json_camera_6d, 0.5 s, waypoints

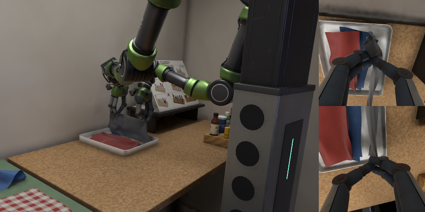R -67 60 1270, 4 95 32, 61 -27 75, 0, tips 0 -3 141, 12 3 143, -12 6 145. L -206 34 1374, -15 96 24, 60 -11 79, 0, tips 0 5 142, 12 -6 145, -12 -7 145. Base. Camera 1226, 6 -98 -19
{"right": {"position": [-0.067, 0.060, 1.270], "rotation": [-0.793, -0.162, 0.587, 0.608, -0.273, 0.746], "gripper": 0.000, "thumb": [0.000, -0.003, 0.141], "index": [0.012, 0.003, 0.143], "middle": [-0.012, 0.006, 0.145]}, "left": {"position": [-0.206, 0.034, 1.374], "rotation": [-0.784, -0.261, 0.563, 0.603, -0.108, 0.790], "gripper": 0.000, "thumb": [0.000, 0.005, 0.142], "index": [0.012, -0.006, 0.145], "middle": [-0.012, -0.007, 0.145]}, "base": [0.000, 0.000, 0.000]}

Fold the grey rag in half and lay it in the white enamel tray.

{"right": {"position": [-0.080, 0.077, 1.256], "rotation": [-0.793, -0.161, 0.587, 0.607, -0.294, 0.738], "gripper": 0.001, "thumb": [0.000, 0.009, 0.135], "index": [0.012, -0.004, 0.140], "middle": [-0.012, -0.006, 0.139]}, "left": {"position": [-0.218, 0.053, 1.361], "rotation": [-0.790, -0.262, 0.554, 0.607, -0.209, 0.767], "gripper": 0.000, "thumb": [0.000, -0.008, 0.135], "index": [0.012, 0.005, 0.139], "middle": [-0.012, 0.005, 0.139]}, "base": [0.000, 0.000, 0.000]}
